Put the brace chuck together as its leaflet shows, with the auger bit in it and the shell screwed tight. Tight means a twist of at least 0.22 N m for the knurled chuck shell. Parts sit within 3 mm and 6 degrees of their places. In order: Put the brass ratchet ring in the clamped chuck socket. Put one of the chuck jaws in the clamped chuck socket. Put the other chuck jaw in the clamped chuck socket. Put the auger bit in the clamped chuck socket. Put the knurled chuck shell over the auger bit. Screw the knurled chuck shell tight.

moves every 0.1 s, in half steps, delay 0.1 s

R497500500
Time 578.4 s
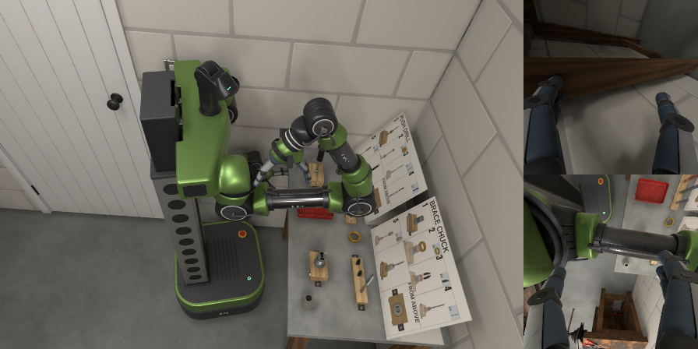C551 R521694403500600500599500517126t500425646i512574647m488574647e580713403 L540856529583554514447584491126t500575645i512426647m488426647e419805509

L494504500501502501500
L487510498503506506500t500499500i500501500m500501500
L473520498505510511500t500491500i500509500m500509500
L462530495508514517500t500488500i500512500m500512500
L451538494511518523500t500489500i500511500m500511500
L442544491512522527500t500489500i500511500m500511500
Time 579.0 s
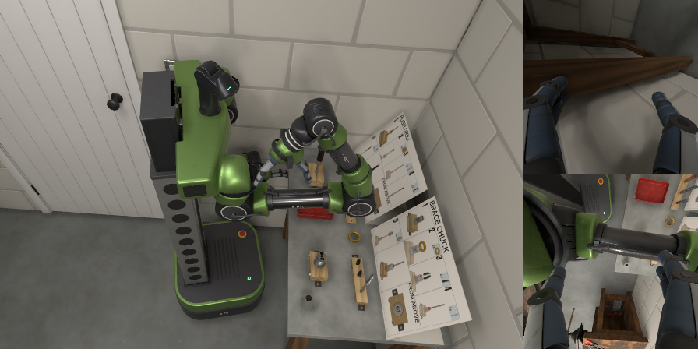C551 R521694403500600500599500516126t500425646i512574647m488574647e580713403 L537859529581558512442581495116t500567646i512435647m488435647e418804508

L435548492512524530500t500489500i500511500m500511500
L431548494512526533500t500489500i500511500m500511500
L432544495510524531500t500489500i500511500m500511500
L438538495509522527500t500498500i500502500m500502500
L446530496508518523500t500488500i500509500m500509500
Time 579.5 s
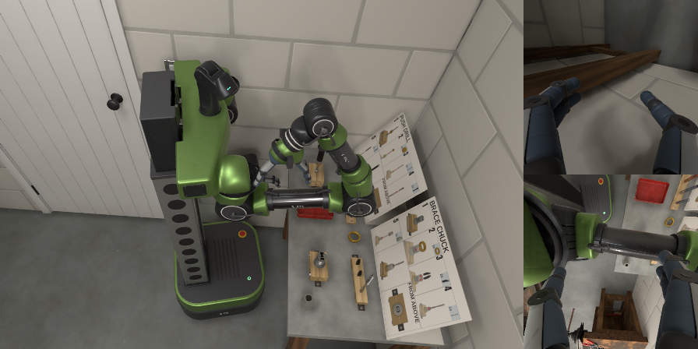C551 R521694403500600500599500516126t500425646i512574647m488574647e580713403 L525869527569573504428568512082t500550646i512451647m488451647e415803508

L458522496505514517500t500500499i500500499m500500499
L470514498502508511500t500489499i500509500m500509500
L484506498501504507500t500501500i500501500m500501500
L494502500t500501500
hold
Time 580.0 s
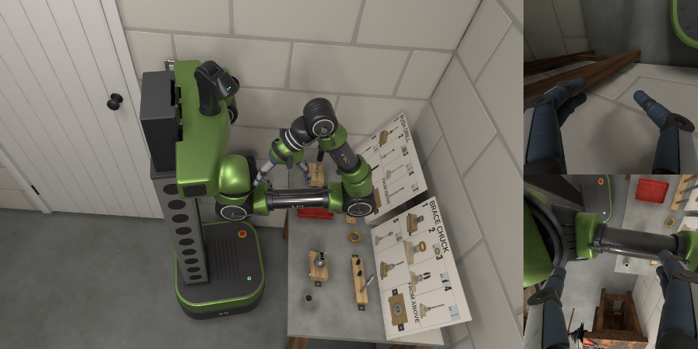C551 R521694403500600500599500516126t500425646i512574647m488574647e580713403 L516874526560580501422558522066t500541645i512458647m488458647e413801508

hold
hold
R497498500
R497494500 L499496501
R497488500e500490500 L499490501e499490499
R499480501e501482501 L497480500e499480499
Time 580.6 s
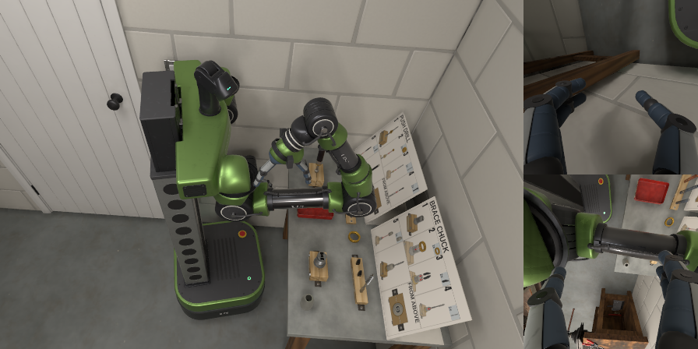C551 R521693402500600500599500516126t500425646i512574647m488574647e580713403 L516873526559581501421558522071t500545645i512457647m488457647e414802508

R497472500e501472501 L499472499e500470500
R497464500e501466501 L499464499e500462500
R497456500e500456500 L500456500e500456500
R497448500e500448500 L500448500e500450500
R497440500e499442501 L499440501e499446499
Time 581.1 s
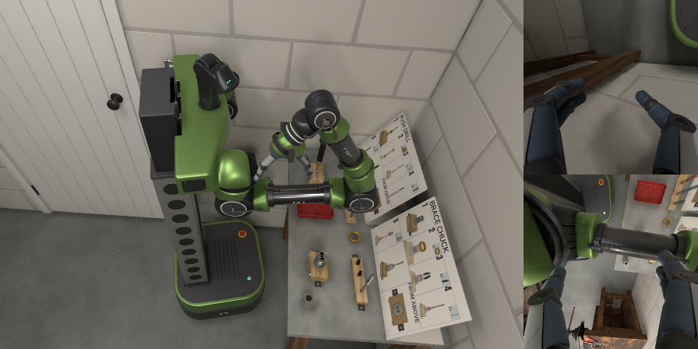C551 R521687402500600500599500517126t500425646i512574647m488574647e580707403 L516867526559581501421558522071t500545645i512457647m488457647e414796508

R497432500e499434501 L499432501e499444499
R497434500e499436501 L497434500e499444499
R496440501e499440501 L499440499e500444500
R497442503e500442503 L499442499e500444500
R499444501e500444503 L500444500e500444500
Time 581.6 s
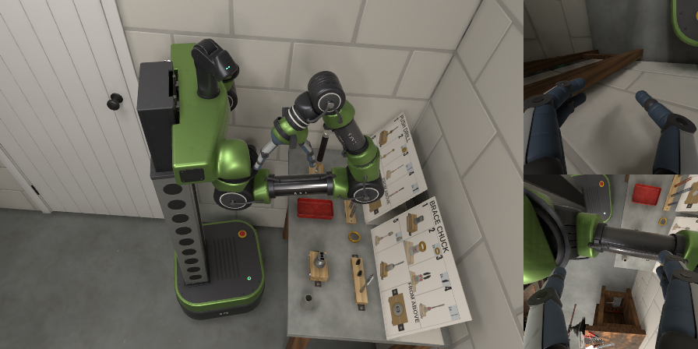C551 R521675402500600500599500517126t500425646i512574647m488574647e580695403 L516855526559581501421558522071t500545645i512457647m488457647e413785508

R499442501e500444500 L499442501e500444500
R497446500e500446500 L499446501e500444500
R497444500e500446500 L499444501e500444500
R497444500e500444500 L500444500e500444500
R497444500e500444500 L500444500e500444500
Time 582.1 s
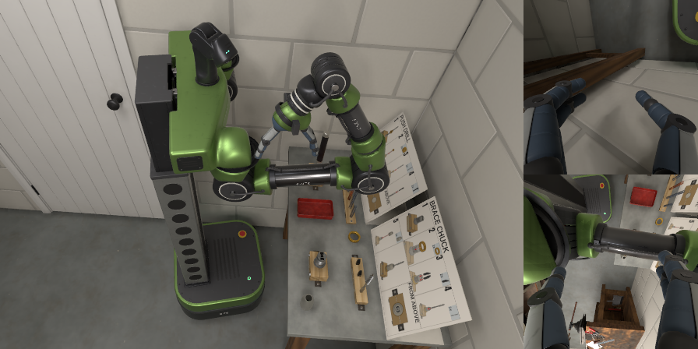C551 R521663403500600500599500516126t500425646i512574647m488574647e580683403 L516843526559581501421558522071t500545645i512457647m488457647e413773508

R497442500e500442500 L499442499e500444500
R497444500e500444500 L497444500e500444500
R497444500e500446500 L497444500e500444500
R496442501e500444500 L499442501e500444500
R496442501e500444500 L499444501e500444500
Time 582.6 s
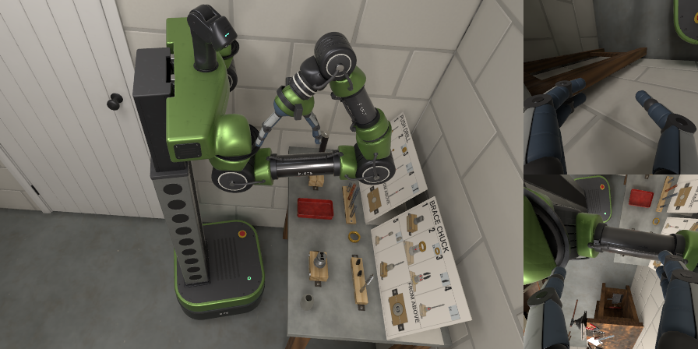C551 R521652403500600500599500516126t500425646i512574647m488574647e580672403 L516832526559581501421558522071t500545645i512457647m488457647e413762508

R496444501e500444500 L500444500e500444500
R497446500e500446500 L500446500e500444500
R497442500e500444500 L499442499e500444500
R497442500e500444500 L497442500e500444500
R497444500e500444500 L497444500e499444499
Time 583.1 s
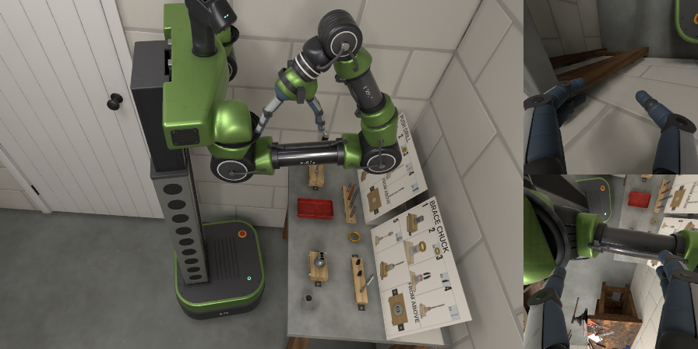C551 R521640403500600500599500517126t500425646i512574647m488574647e580661403 L516820526559581501421558522071t500545645i512457647m488457647e413751508

R497446500e500448500 L499446501e500444500
R497444500e500446500 L499444501e500444500
R497444500e500446500 L500444500e500444500
R497442500e500444500 L499442499e500444500
R496442501e500442500 L497442500e500444500
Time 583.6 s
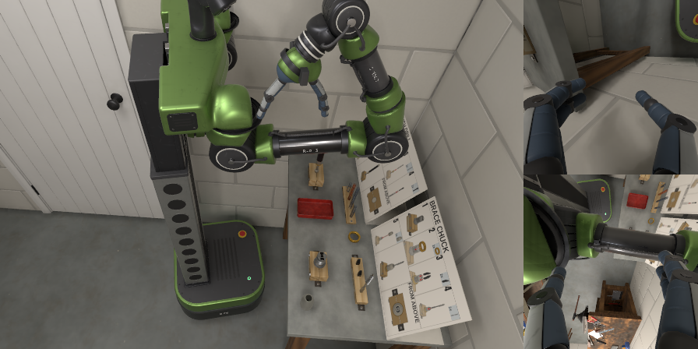C551 R521629402500600500599500516126t500425646i512574647m488574647e580650403 L516809526559581501421558522071t500545645i512457647m488457647e413739508

R496444501e501444501 L497444500e500444500
R496444501e501446501 L499444501e501444499
R497442500e500444500 L499442501e500444500
R497442500e500444500 L500442500e500444500
R497442500e500444500 L497442500e500444500
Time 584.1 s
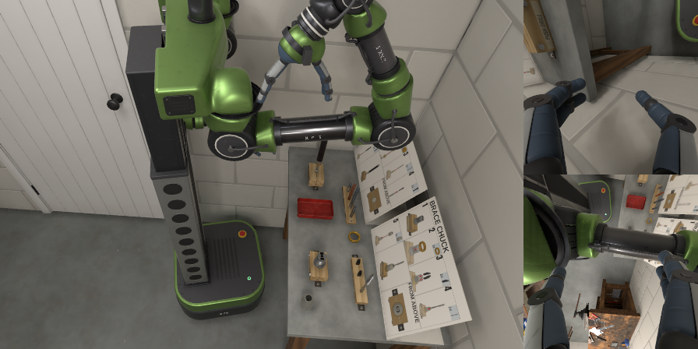C551 R521618403500600500599500516126t500425646i512574647m488574647e580638403 L516798526559581501421558522071t500545645i512457647m488457647e413728508

R497446500e500446500 L497446500e500444500
R497444500e500444500 L497444500e500444500
R497444500e500444500 L499444501e500444500
R496442501e501442501 L500442500e500444500
R496442501e500442503 L500442500e500444500
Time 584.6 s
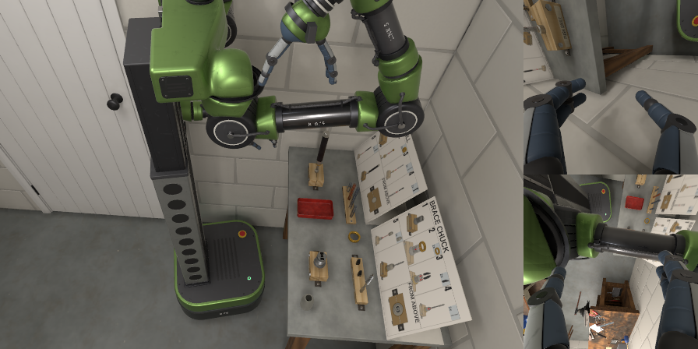C551 R521606402500600500599500516126t500425646i512574647m488574647e580627403 L516786526559581501421558522071t500545645i512457647m488457647e413717508

R496444501e501446501 L499444499e500444500
R497450500e501450501 L497450500e500444500
R497458500e503458500 L497458500e501446499
R497466500e501466501 L497468500e501458499
R497474500 L499476501e501470499
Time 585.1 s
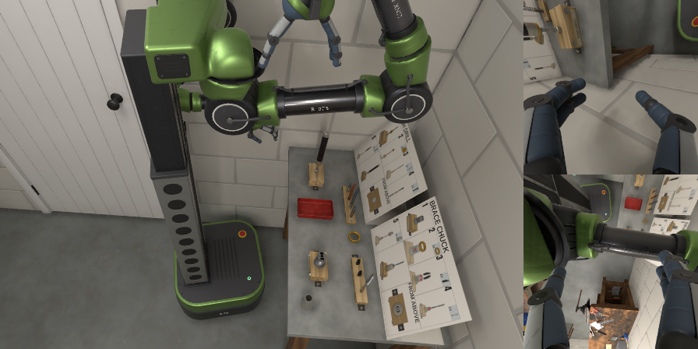C551 R521596403500600500599500517126t500425646i512574647m488574647e580616403 L516776526559581501421558522071t500545645i512457647m488457647e413705508

L499484501
hold
hold
hold
hold
R496496501
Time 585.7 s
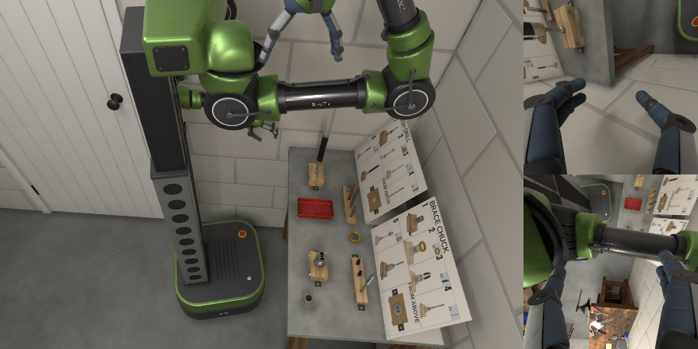C551 R521594402500600500599500516126t500425646i512574647m488574647e580613403 L516774526559581501421558522071t500545645i512457647m488457647e414701508

R496486501e500488503 L499488499e500490500
R496470501e501472501 L499472499e500472500
R497454500e500454500 L499452499e500454500
R497444500e500446500 L497444500e500444500
R497446500e500448500 L497446500e500446500
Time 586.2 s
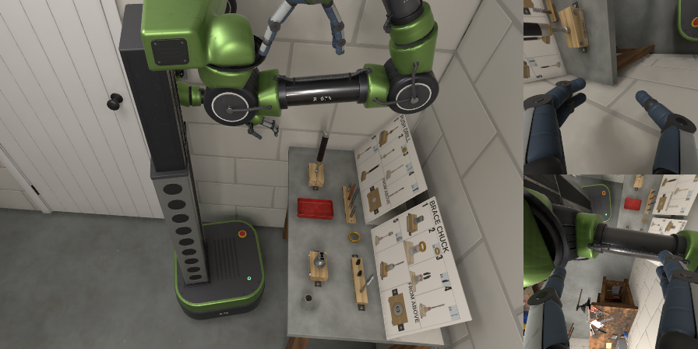C551 R521589403500600500599500516126t500425646i512574647m488574647e580609403 L516769526559581501421558522071t500545645i512457647m488457647e414698508

R496460501e500460500 L497460500e501460499
hold
hold
R497496500
hold
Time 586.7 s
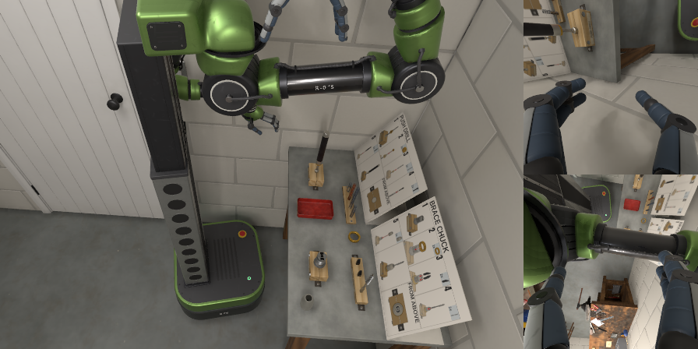C551 R521583403500600500599500516126t500425646i512574647m488574647e580602403 L516763526559581501421558522071t500545645i512457647m488457647e414691508

hold
hold
hold
B500500496
B500499489
B500499480
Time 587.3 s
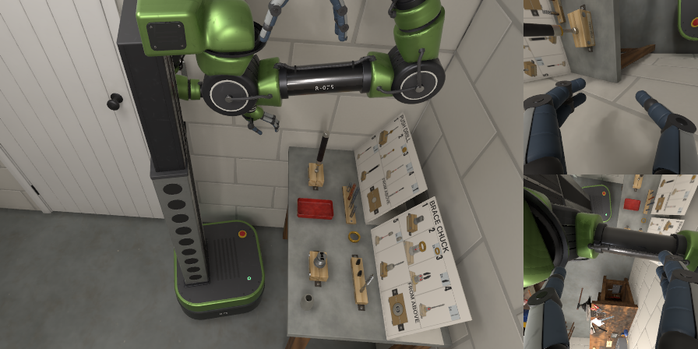C551 R521583402500600500599500516126t500425646i512574647m488574647e580602403 L517763526559581501421558522071t500545645i512457647m488457647e414691509

B500499472
B499499464
B499498456
B499497448
L497498500 B500497441
